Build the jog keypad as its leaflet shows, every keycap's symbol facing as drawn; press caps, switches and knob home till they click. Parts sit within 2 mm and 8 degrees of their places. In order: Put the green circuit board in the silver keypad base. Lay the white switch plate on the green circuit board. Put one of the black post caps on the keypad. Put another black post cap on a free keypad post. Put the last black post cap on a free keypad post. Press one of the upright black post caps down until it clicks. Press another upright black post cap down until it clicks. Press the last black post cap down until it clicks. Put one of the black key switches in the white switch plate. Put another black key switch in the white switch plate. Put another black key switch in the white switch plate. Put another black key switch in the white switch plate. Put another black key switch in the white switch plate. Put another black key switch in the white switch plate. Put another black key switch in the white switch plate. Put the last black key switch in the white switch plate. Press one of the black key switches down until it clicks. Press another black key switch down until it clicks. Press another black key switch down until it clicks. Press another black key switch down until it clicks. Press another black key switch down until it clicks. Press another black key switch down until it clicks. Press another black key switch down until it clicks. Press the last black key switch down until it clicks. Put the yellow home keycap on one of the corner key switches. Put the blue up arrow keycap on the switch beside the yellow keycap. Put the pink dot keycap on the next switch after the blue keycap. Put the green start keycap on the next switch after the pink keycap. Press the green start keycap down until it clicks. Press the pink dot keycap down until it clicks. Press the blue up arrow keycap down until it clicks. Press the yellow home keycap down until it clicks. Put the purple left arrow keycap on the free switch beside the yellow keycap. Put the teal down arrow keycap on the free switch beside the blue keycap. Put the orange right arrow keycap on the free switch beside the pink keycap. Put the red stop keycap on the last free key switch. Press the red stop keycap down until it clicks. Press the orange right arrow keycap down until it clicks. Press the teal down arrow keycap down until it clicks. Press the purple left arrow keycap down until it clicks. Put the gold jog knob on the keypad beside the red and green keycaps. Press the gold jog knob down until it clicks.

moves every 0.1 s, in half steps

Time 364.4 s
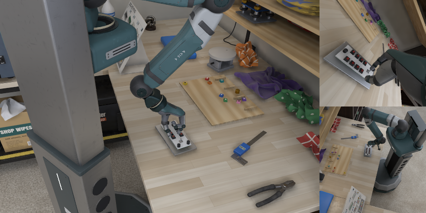C537 R519677446506598482596500530011t515529624i516566625m506544573e543553446

hold
hold
Rt500505500i500496500
hold
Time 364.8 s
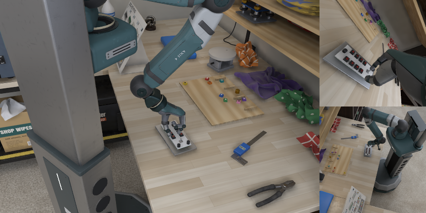C537 R519677445506598482596500529010t515529624i516565625m506544574e543553446

Rt500505500i500496500
Rt500505500i500496500
Ri500496500
Rt499504500i500495500
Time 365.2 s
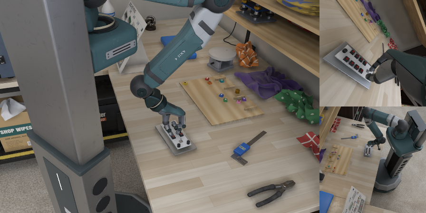C537 R519677446506598482596500529002t515535624i516561625m506544574e543553446

Rt499500500i500498500
Rt500508498i501493498m500500499
Rt500501500i500499500m500499500
Rt501507498i501493498m500500499
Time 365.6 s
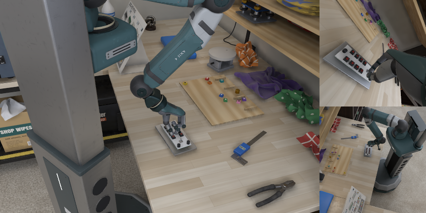C537 R519677446506598482596500529000t515539624i516555625m506544574e543553446

Rt501512496i502488496m500500497
Rt500498500i500502500m500501500
R500504502506508501500t500501500i500501500m500500499
R502512508516520504500t500497501i500503501m500500502
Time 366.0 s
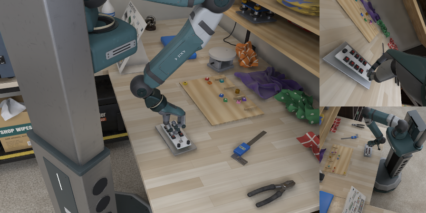C537 R519677446505598483596500528000t515540623i517554624m506544573e543554446

R501520512524530504500t500498501
R501522514526532504500
R500520510519524503500
R501518506509512502500
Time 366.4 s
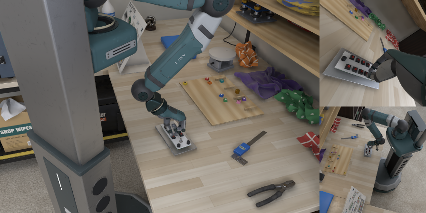C537 R519681449500600499600500508000t515539624i517556625m506544574e543557447

R500516502
R500516500
R500516500500500500500i499500500
R500520500
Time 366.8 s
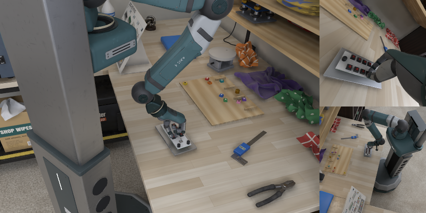C537 R519683449500600500600500507000t514539624i516556625m506544574e543559447

hold
R500518500
Rt502500500
Ri500498500
hold
R500508500t502504499i501495498m500500499
R500492500t502506499i501493498m500500497
